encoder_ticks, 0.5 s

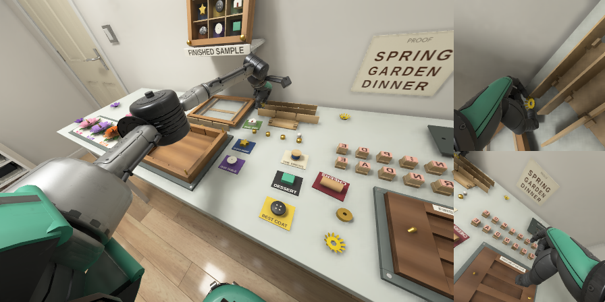R joints 126 73 -83 130 -101 86 -122, 481 -216 970, 0 0 -100, 100 -1 0, 57, tips 15 -2 124, 15 96 125, 6 43 74, -10 40 66, -22 39 59. L joints 102 27 -83 46 60 -59 17, 790 270 823, 2 23 -97, -100 7 0, 15, tips 17 -25 106, 17 -68 107, 6 -44 72, -10 -40 64, -22 -39 58. Torso joints 128. Base. Head 31 30. Camera 202 47 1164, 57 45 -69, 50 -86 -15
3477,2875,1100,3531,900,3023,660,57,15,-2,124,15,96,125,6,43,74,-10,40,66,-22,39,59,3211,2355,1107,2577,2735,1379,2244,15,17,-25,106,17,-68,107,6,-44,72,-10,-40,64,-22,-39,58,128,0,0,2048,2403,2386

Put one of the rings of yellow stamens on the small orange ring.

3477,2875,1100,3531,900,3023,660,57,15,-3,124,15,96,125,6,43,74,-10,40,66,-21,39,58,3233,2393,1108,2642,2738,1343,2260,13,17,-27,106,17,-66,107,6,-44,69,-10,-41,61,-21,-40,56,128,0,0,2048,2403,2386
